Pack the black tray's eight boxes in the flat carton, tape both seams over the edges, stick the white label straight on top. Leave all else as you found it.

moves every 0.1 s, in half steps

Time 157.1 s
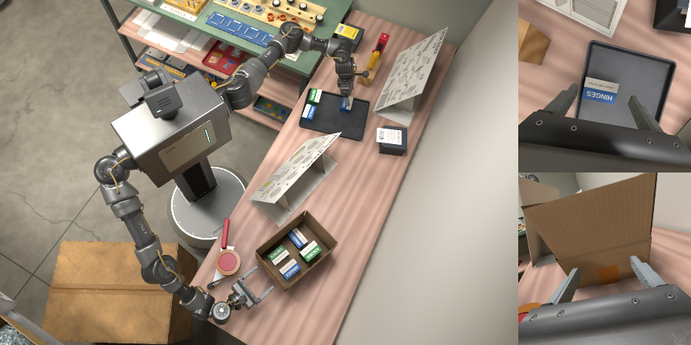C567 R501870290575523562564500423090e409817290 L606868505529595491473499404090e528787523

L498502504
hold
hold
hold
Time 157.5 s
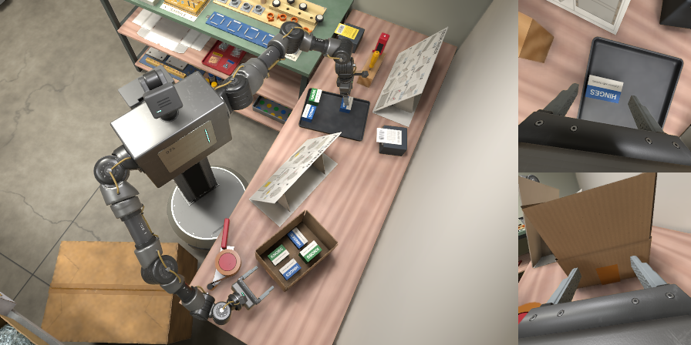C567 R501870290575523563564500423090e409817290 L606868505528596492473500404090e528787522

L501530498
L500558496500502500500
L499570497
L499562497e507526490
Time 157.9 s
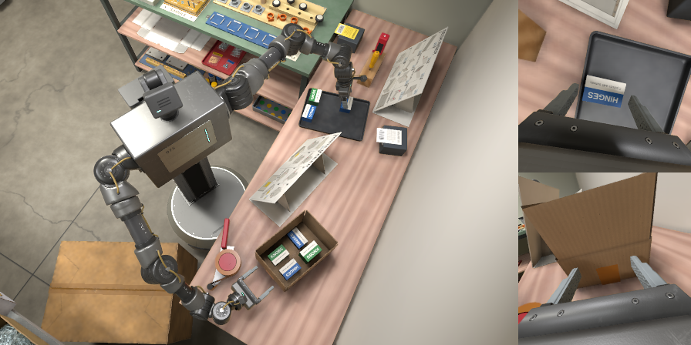C567 R501870290575523562564500423090e409817290 L606877505528596492472500404090e530789521

L499546502
L498532499
hold
hold
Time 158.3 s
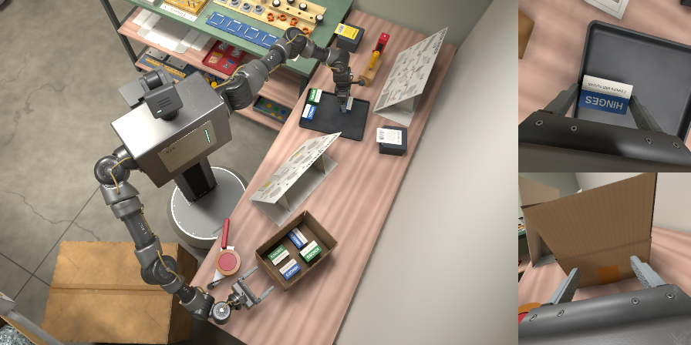C567 R501870290575523562564500423090e408817290 L606884505528596492472500404090e531792520

L500500500
L500500500500500500486
hold
hold
hold
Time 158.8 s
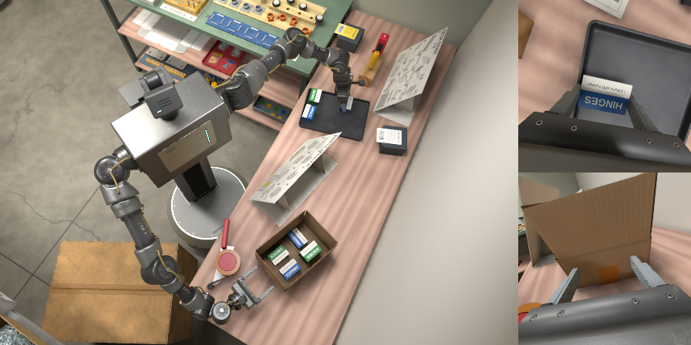C567 R501870290575523562564500423090e408817290 L606884505528596492472500404080e531792520

L500500500500500500494
hold
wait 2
L505450494498500499500
L514402484497502496500e487470514
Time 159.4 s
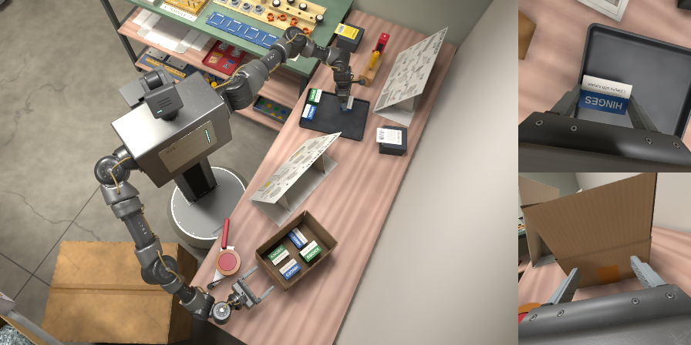C567 R501870290575523563564500423090e408817290 L607879504528595491472500404079e531791520

L540376457494506489500
L563384432491508481500
L580396410489510477500
L582404401489510477500e538488476
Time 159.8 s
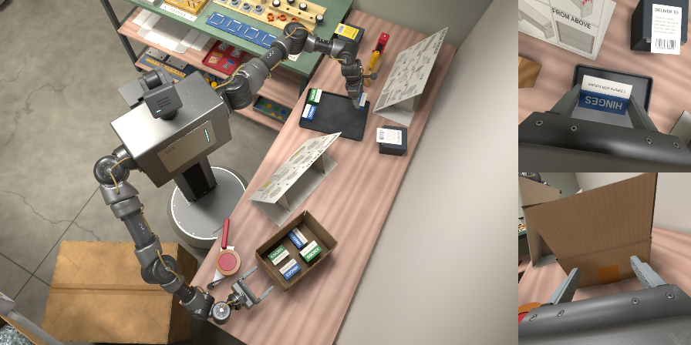C567 R501870290575523563564500423090e409817290 L618858491538591484467498406079e533785520

L570412394490512480500e537492473
L555414384491512481500e538492471
L535420375492512483500e535486472
L520424364493510486500e536482471
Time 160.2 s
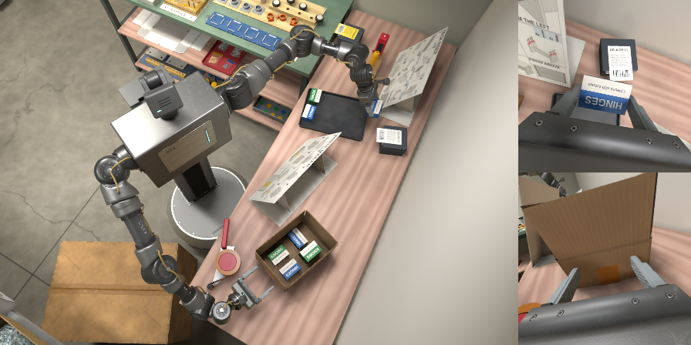C567 R501870290575523562564500423090e409817290 L627843469547585476459497409079e540783514

L507432359494510489500e538482467
L495438356495510491500
L482446355497512492500
L472452354498512495500
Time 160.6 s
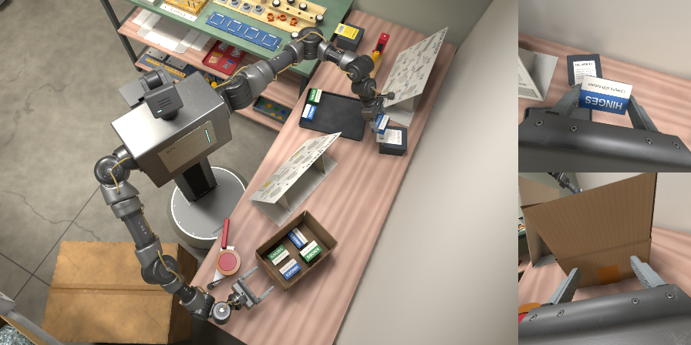C567 R501870290575523563564500423090e409817290 L626833445550582472454497411079e547779507

L460458355499510497500
L454462354499510497500
L446470357500510500500
L441472357500510500500
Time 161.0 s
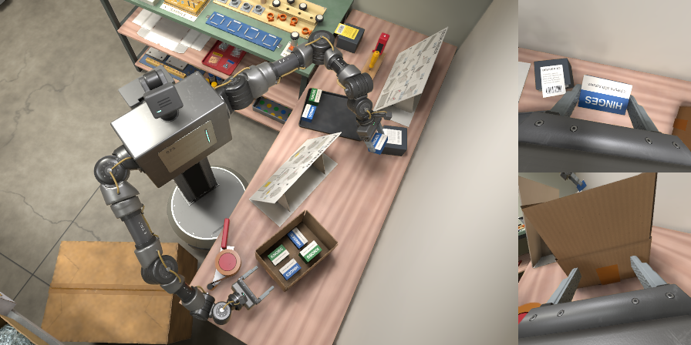C567 R501870290575523563564500423090e409817290 L617825415549581468448498415079e557771495

L436476359501510503500
L433480360504510502500e548448394
Re497496496 L430484363505510504500e543444381
L425486363505508504500e536444373
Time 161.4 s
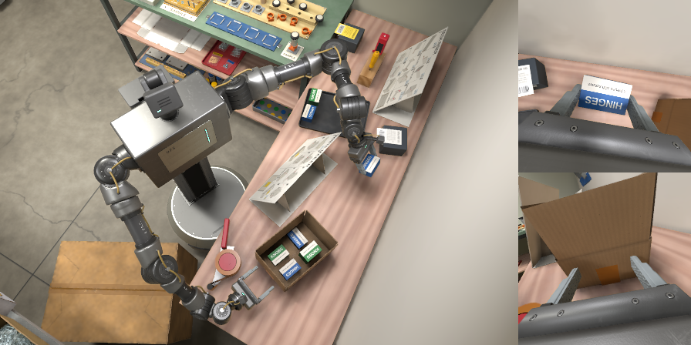C567 R501870290575523563564500423090e409817290 L604822389546582467443499418079e566762475

L422490366505508504500e527452367
L417494366505510504500e519458361
L416496370504510506500e508460360
L415500371504510506500e498466358
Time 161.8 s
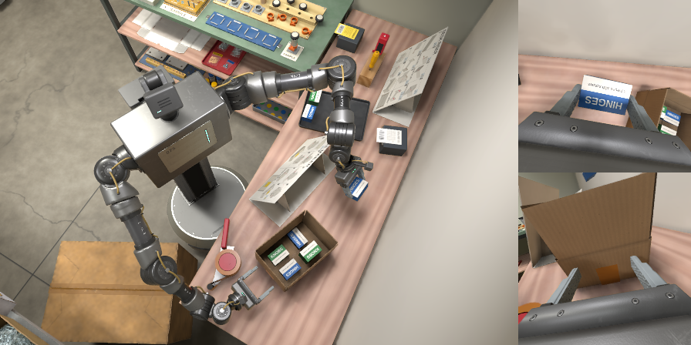C567 R501870290575523563564500423090e408817289 L588821364541585467438499422079e569754449

L410502371506510507500e487464354
L408506372506510507500e474460353
L405508373506510507500e463464354
L405510378506510507500
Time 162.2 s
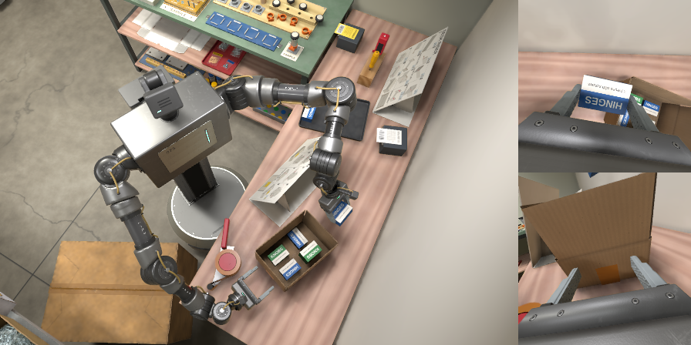C567 R501870290575523563564500423090e408817290 L571823340535588468433499426079e565746421

L402516383507510508500
L399520386506510510500
L395528389506510510500
L393532394509510509500e427516377
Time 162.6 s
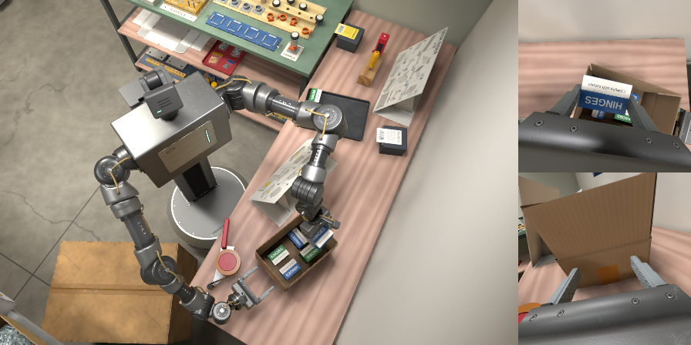C567 R501870290575523562564500423090e408817289 L554826321529591470429499429079e554747396

L390544404509512509500e422522384
L388554414511512510500
L399576433509512509500
L416592449510510507500
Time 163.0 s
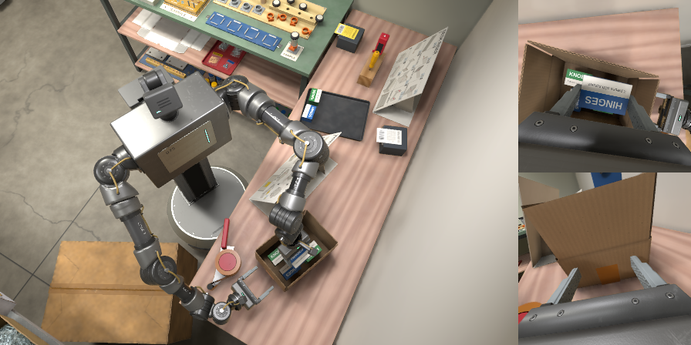C567 R501870289575523562564500423090e408817289 L533837304521595475424500435079e539753376

L447614471506508505500
L476626484
L500628491
L511616492
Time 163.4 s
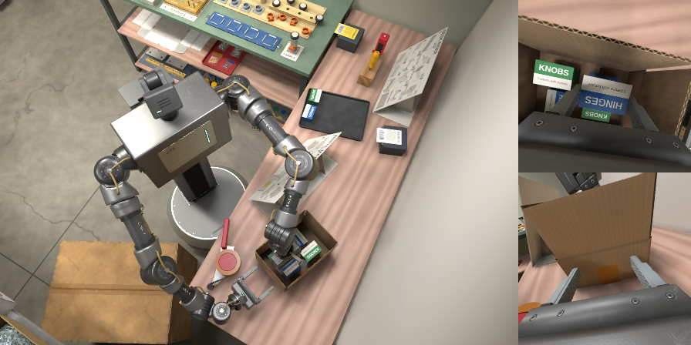C567 R501870290575523562564500423090e408817289 L526862300518596478422500438079e533769368

L511588490
L509562495
L505536498
L504522502498500499512
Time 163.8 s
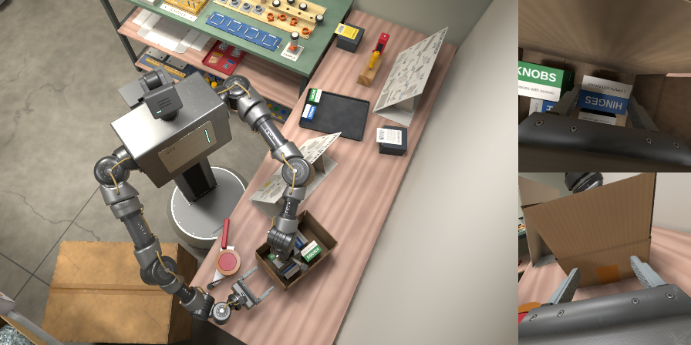C567 R501870289575523563564500423090e408817289 L527874298518596477422500438079e531779367

L502510501
hold
L500500500
hold
hold
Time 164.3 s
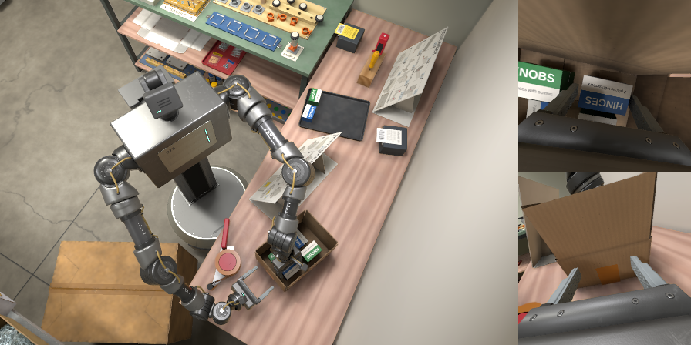C567 R501870290575523563564500423090e408817289 L528875298518596477422499438091e531780367

L498446504
L497394505
L501356507498498499500
L508362515497494501500
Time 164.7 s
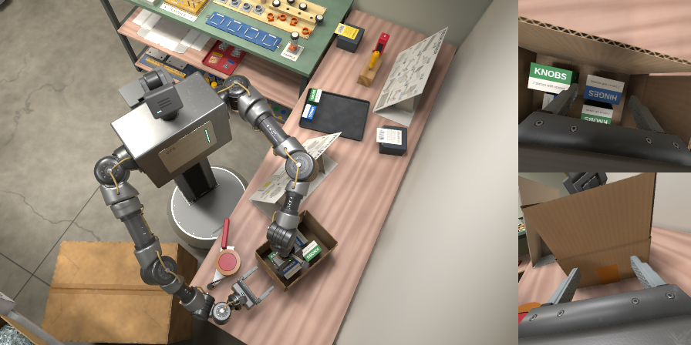C567 R501870290575523563564500423090e408817289 L528860299518595476422499437091e534770369

L540374523490482502500
L575394533483470503500
L607414546478460505500
L619428558473456505500
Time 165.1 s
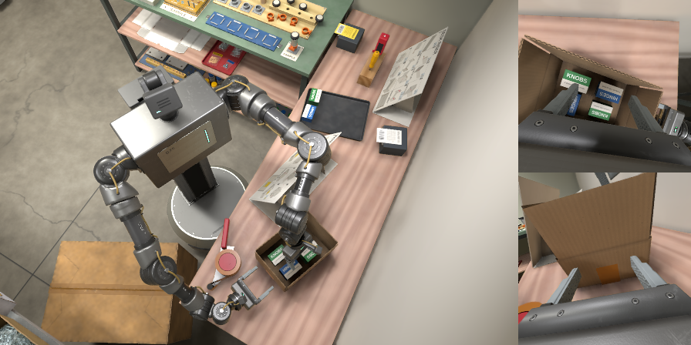C567 R501870289575523563564500423090e408817289 L539838304521593470433492426091e545758380

L622442573474456503500
L619454585475460501500e577486623
L615468594477466502500e571494631
L612476601479468503500e562502635
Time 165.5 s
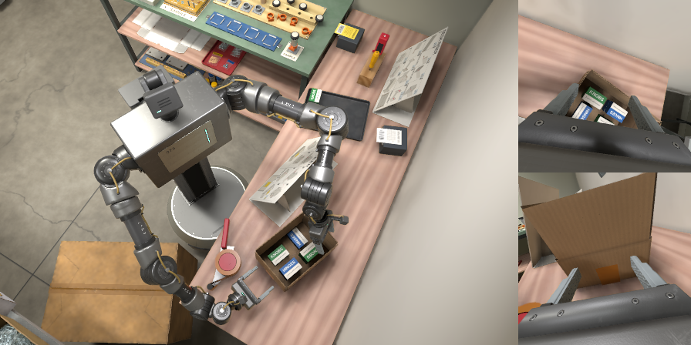C567 R501870290575523563564500423090e408817290 L562829319528588462455477414091e560755402

L609484611480470504500e554512643
L603490615481472502500e544516647
L598496621481474502500e534522649
L592502623481474502500e522526650
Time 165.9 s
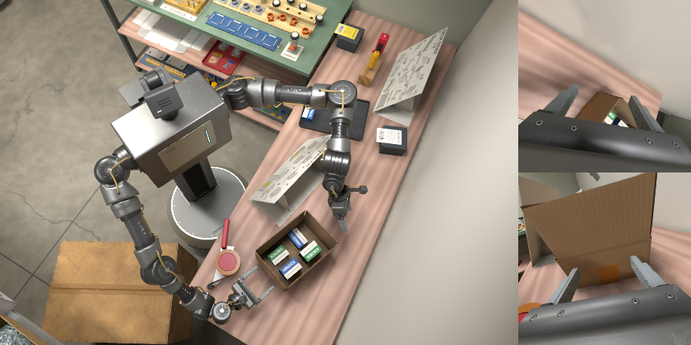C567 R501870290575523563564500423090e408817290 L582827340534583456472464411091e569758429

L587506629482474505500
L582512631484476506489
L576514633486476507500
L570518637486476507479
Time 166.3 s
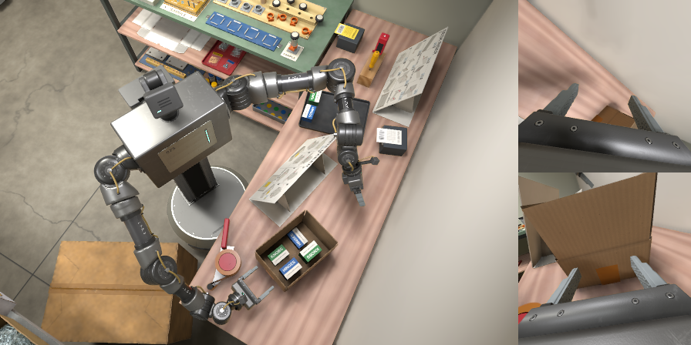C567 R501870290575523563564500423090e408817289 L598829364538580453488454412085e570764458

L562520640488476507500
L555524641488478507493
L547528644489478510500
L539532647490476511500
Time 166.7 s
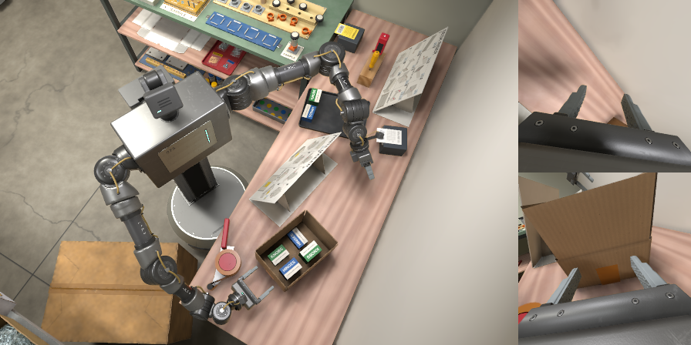C567 R501870290575523563564500423090e408817289 L609833391541578453504447415064e563771482

L529534649491474514500
L520536649493474514500
L507540649497474516500
L496542649498474519500e437518577
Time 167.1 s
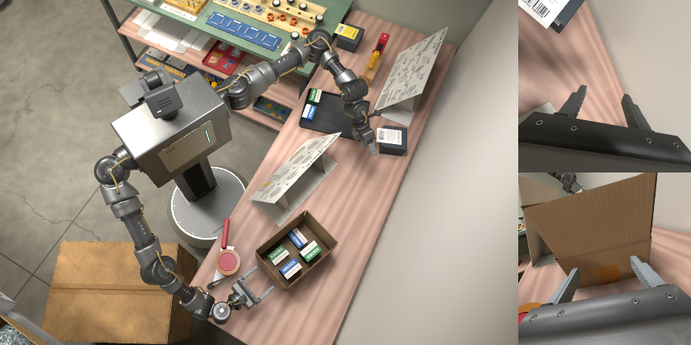C567 R501870290575523563564500423090e408817289 L614840419541580456523444420064e553774501

L481546648499472522500e435522571
L469546645501470522500
L451548641504468524500
L438550637508466526500
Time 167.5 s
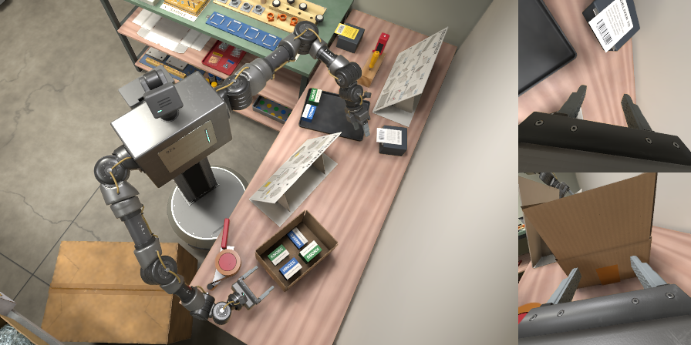C567 R501870290575523563564500423090e408817290 L609849446537586464545449427064e541777514

L423548630511466529500e437506550
L412548622512464530500e442502543
L399546612514464531500e445502538
L386546606516462532500e446496534
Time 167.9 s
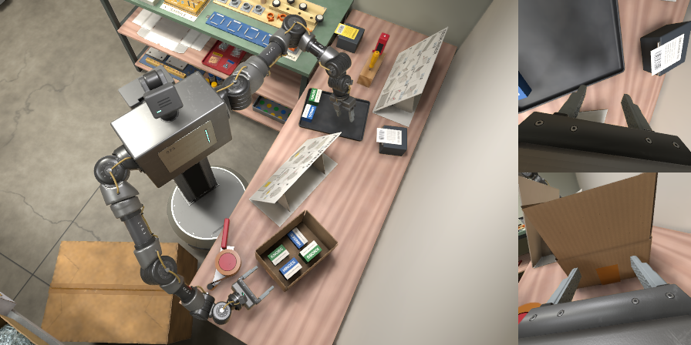C567 R501870290575523563564500423090e408817289 L596857467529593476567463436064e529778523

L376540594517460534500e451494530
L368540588519460535500e451488528
L363540584519460535500
L372536579519462531500e469466519
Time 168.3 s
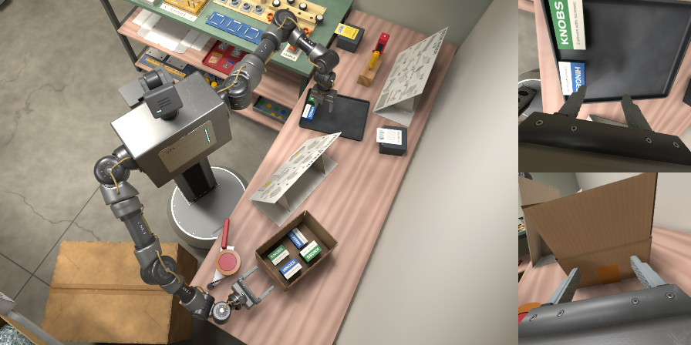C567 R501870290575523563564500423090e408817289 L573865486512599492587486453064e520776529

L414524552512474521500e482466509
L459510525
L492502503
hold
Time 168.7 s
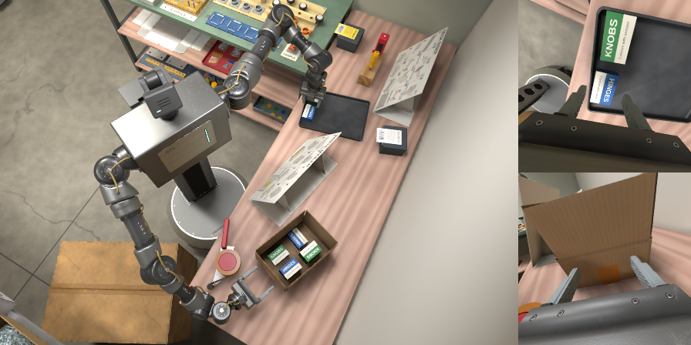C567 R501870290575523563564500423090e408817289 L558869495501600500594499466064e517772530

hold
hold
L501528498
L502558496
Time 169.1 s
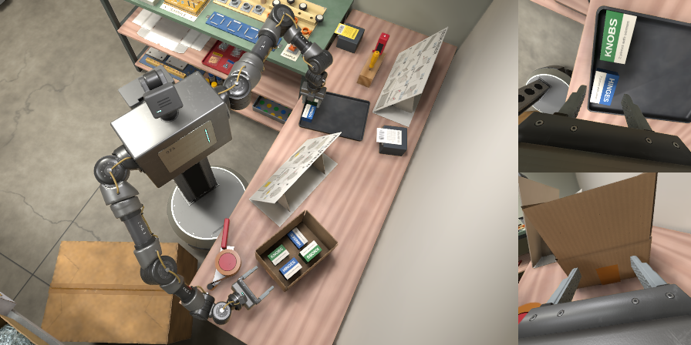C567 R501869290575523563564500423090e408817289 L559870495501600500594499465064e518772530

L504574497502502501500
L503564499
L500546500e515518492
L497530501e507520494
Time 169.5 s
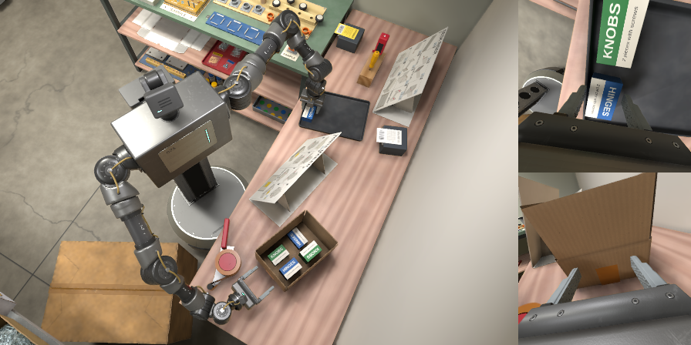C567 R501870290575523562564500423090e408817289 L559882494500600501594500465064e523776527

L499514502e500508500
L500506500e500504500
hold
L500500500500500500484
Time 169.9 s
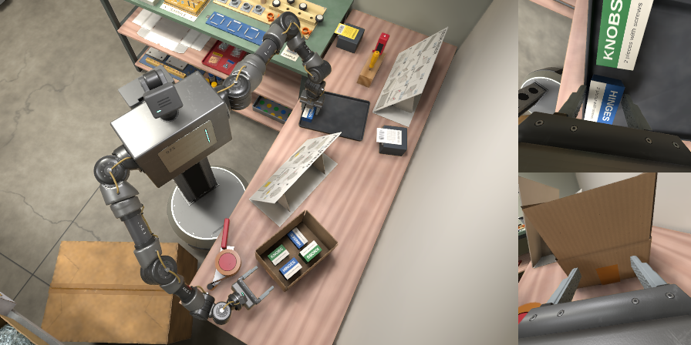C567 R501870290575523562564500423090e408817290 L559884494500600500594500465064e523778527

hold
hold
hold
hold
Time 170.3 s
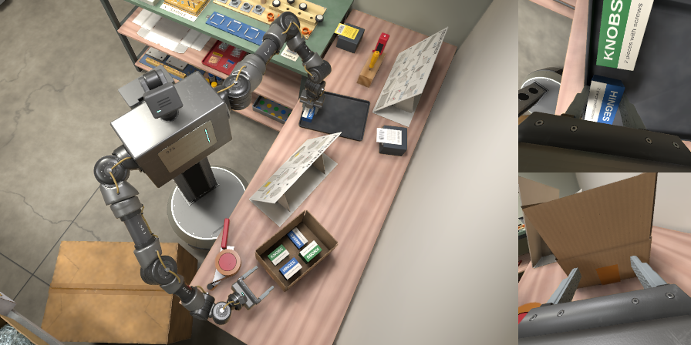C567 R501870290575523563564500423090e408817290 L559884495500600501594500465051e523778527

hold
L501500498500500500495
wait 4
L507452494498500499500
L519410487495502496500
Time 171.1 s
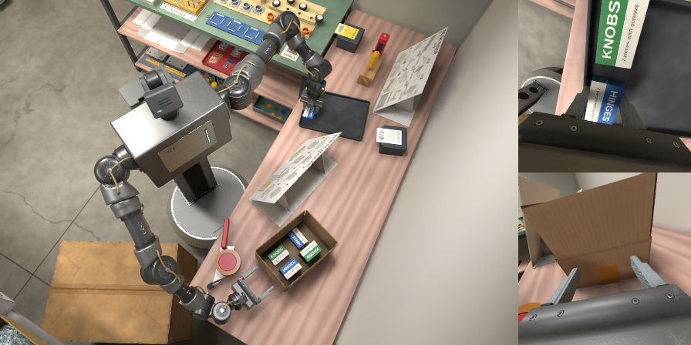C567 R501870290575523562564500423090e408817290 L560880494501600500594499465051e522777527

L555396464492508489500e493472506
L587418442486514482500e522494491
L618438423483518479500e544506477
L628446417482520478500e547508471
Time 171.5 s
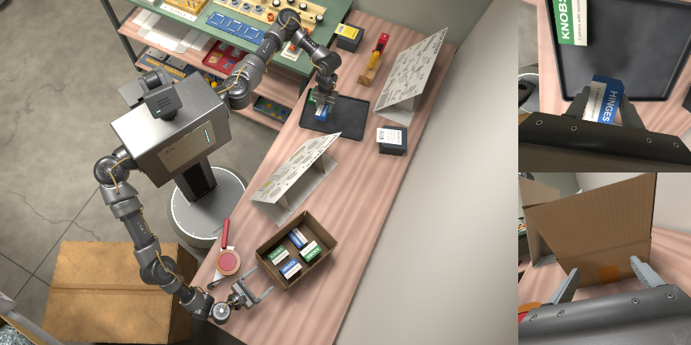C567 R501869290575523562564500423090e408817289 L576865483511599490589486457051e524774526

L624446410481520475500
L613442405481522475500
L600438397483524474500
L588436389485526475500e555504459
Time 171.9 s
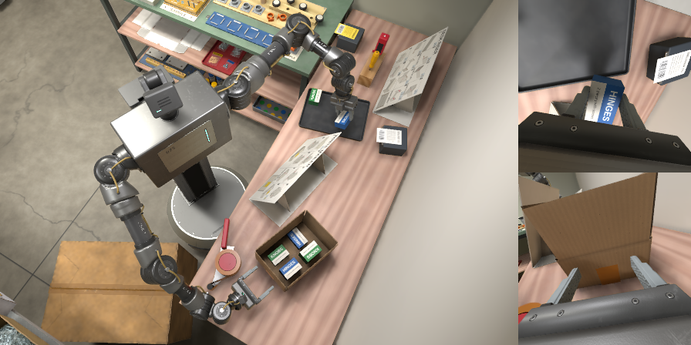C567 R501870290575523562564500423090e408817290 L595855467522595478580470449051e534774520

L573436378487528476500e554506457
L561434370489530477500
L544434364491532478500
L527434362494534480500
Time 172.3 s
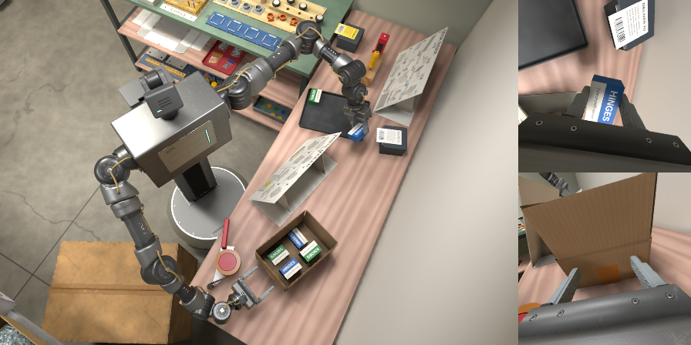C567 R501870290575523562564500423090e408817290 L608842440530588465561453436051e545774510

L509436358496536480500
L497438357498536481500
L481442356498536481500
L471444356499538484500
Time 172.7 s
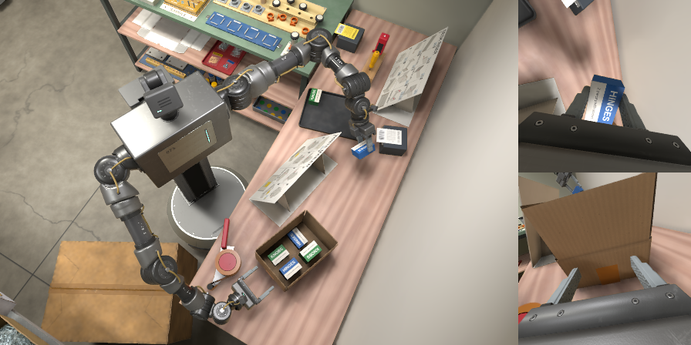C567 R501870290575523562564500423090e408817290 L606831413532584456538446425051e554772498

L458450359501538485500
L450454362504538486500
L440458364507538486500
L433460365509540486500e543472394
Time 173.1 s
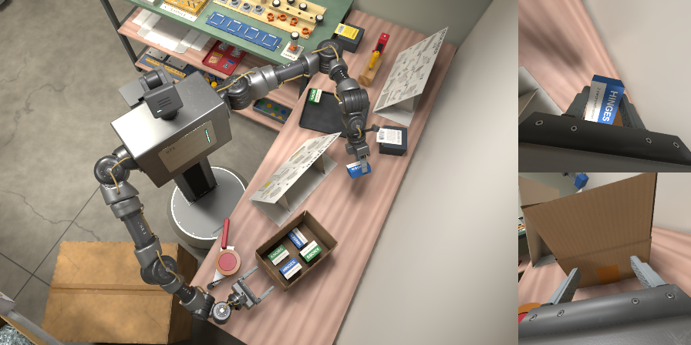C567 R501870290575523562564500423090e408817290 L597822387528583451513447416051e564770482

L425466368508540488500e537466394
L420470369510540489500
L412476372511542490500
L409482375513542491500
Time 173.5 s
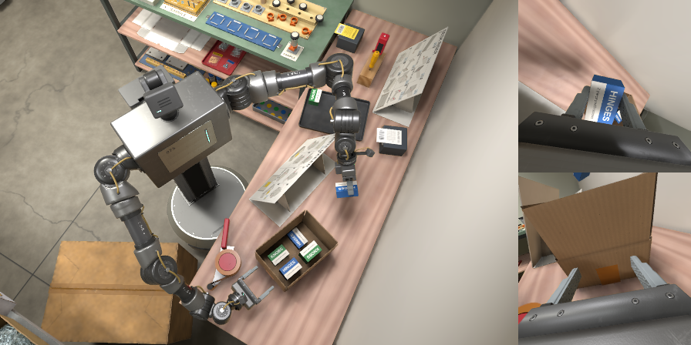C567 R501870290575523563564500423090e408817290 L581817362521584451486453413051e570763460

L406488381515540492500
L401492382515540492500e497462357
L397498385518540491500e483448353
L393506390521540492500e470448349
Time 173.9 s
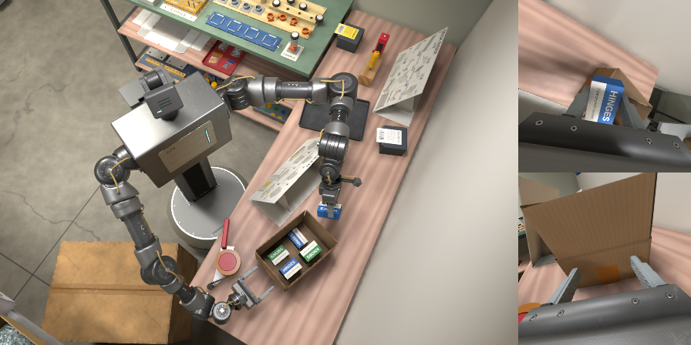C567 R501870290575523563564500423090e408817289 L562817340513589456461464415051e569756433

L390516395523540493500e456454344
L388526401526540497500e441458344
L389536408528540498500e427468344
L390550419531538499500e411472345
